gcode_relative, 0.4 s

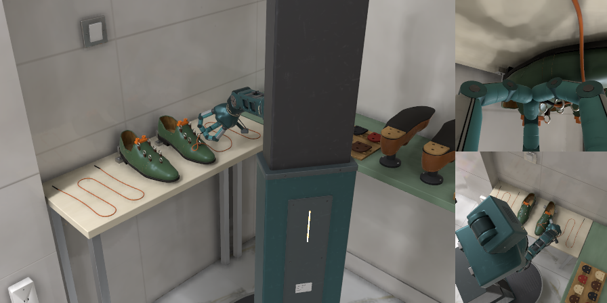R 447 193 58, 27 69 -67, -78 56 27, 0, tips 0 -7 136, 8 5 137, -7 4 137. Base. Camera -1230 386 934, 86 -14 -49, -17 -99 -1

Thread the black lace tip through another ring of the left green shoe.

G91 G1 X8.2 Y-14.3 Z-3.2 A-1.2 B1.7 C-3.0 S0.0
